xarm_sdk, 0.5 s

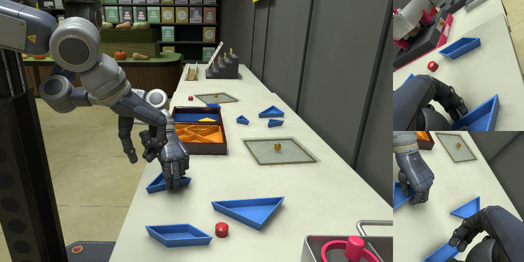R 370 -330 196, -7 -5 -100, 82 57 -9, 14, tips 15 32 124, 23 61 126, 7 61 125, -10 40 66, -22 39 59. L 403 -149 23, 4 -10 -99, -42 90 -11, 14, tips 15 -33 124, 23 -62 125, 6 -62 125, -10 -41 66, -22 -39 59. Base. Camera 486 -833 445, -1 93 -36, 100 2 1
right.set_servo_cartesian([370.3, -329.9, 196.5, -174.9, 0.0, 125.0])
right.set_gripper_position(123)
right.move_thumb(14.8, 32.2, 124.4)
right.move_index(23.3, 61.1, 125.7)
right.move_middle(6.6, 61.1, 125.0)
right.move_ring(-10.0, 40.0, 65.8)
right.move_little(-21.5, 39.3, 59.5)
left.set_servo_cartesian([402.7, -148.5, 22.9, -173.9, -0.1, -155.3])
left.set_gripper_position(125)
left.move_thumb(14.6, -32.5, 124.1)
left.move_index(23.5, -61.6, 125.1)
left.move_middle(6.2, -61.7, 124.6)
left.move_ring(-10.1, -40.6, 66.3)
left.move_little(-21.8, -39.5, 59.1)
base.move(0.0, 0.0, 0.0)

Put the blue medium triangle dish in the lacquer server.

right.set_servo_cartesian([370.3, -329.8, 196.5, -174.8, 0.1, 125.1])
right.set_gripper_position(120)
right.move_thumb(14.9, 32.0, 123.8)
right.move_index(23.3, 60.4, 124.9)
right.move_middle(6.6, 61.2, 125.0)
right.move_ring(-10.1, 39.9, 65.5)
right.move_little(-20.8, 39.4, 59.1)
left.set_servo_cartesian([402.8, -148.6, 23.0, -173.9, -0.1, -155.3])
left.set_gripper_position(25)
left.move_thumb(14.7, -39.1, 124.2)
left.move_index(23.5, -54.9, 125.2)
left.move_middle(6.2, -55.0, 124.7)
left.move_ring(-10.1, -40.6, 65.9)
left.move_little(-21.6, -39.5, 59.1)
base.move(0.2, 0.1, 0.0)
